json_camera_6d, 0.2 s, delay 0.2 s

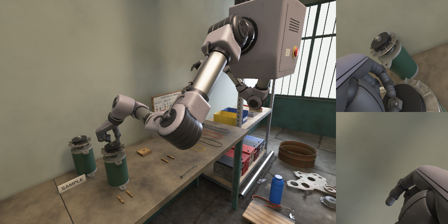R 200 -298 1212, -65 55 52, -62 -78 6, 22, tips 15 21 124, 23 72 125, 5 44 74, -11 40 66, -27 37 60. L -264 150 753, 5 96 28, 94 5 -35, 7, tips 15 -29 108, 22 -58 109, 5 -44 71, -11 -40 63, -27 -38 57. Base. Camera 556, -6 -96 -29
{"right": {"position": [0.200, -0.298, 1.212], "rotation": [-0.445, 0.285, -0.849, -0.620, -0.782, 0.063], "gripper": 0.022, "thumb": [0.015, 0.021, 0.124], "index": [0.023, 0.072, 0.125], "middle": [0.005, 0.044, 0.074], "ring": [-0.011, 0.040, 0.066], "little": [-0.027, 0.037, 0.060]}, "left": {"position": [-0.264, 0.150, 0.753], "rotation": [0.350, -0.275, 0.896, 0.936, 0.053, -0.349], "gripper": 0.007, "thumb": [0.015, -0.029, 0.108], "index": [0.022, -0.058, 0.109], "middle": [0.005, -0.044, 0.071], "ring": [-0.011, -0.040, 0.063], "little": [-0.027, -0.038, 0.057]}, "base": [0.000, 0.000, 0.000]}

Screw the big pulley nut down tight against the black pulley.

{"right": {"position": [0.200, -0.298, 1.212], "rotation": [-0.447, 0.286, -0.848, -0.620, -0.782, 0.063], "gripper": 0.022, "thumb": [0.015, 0.021, 0.124], "index": [0.022, 0.072, 0.125], "middle": [0.005, 0.044, 0.074], "ring": [-0.012, 0.040, 0.065], "little": [-0.027, 0.037, 0.060]}, "left": {"position": [-0.264, 0.150, 0.755], "rotation": [0.907, -0.169, 0.385, 0.416, 0.232, -0.879], "gripper": 0.000, "thumb": [0.016, -0.033, 0.107], "index": [0.022, -0.054, 0.107], "middle": [0.005, -0.044, 0.070], "ring": [-0.011, -0.041, 0.061], "little": [-0.027, -0.039, 0.055]}, "base": [0.000, 0.000, 0.000]}
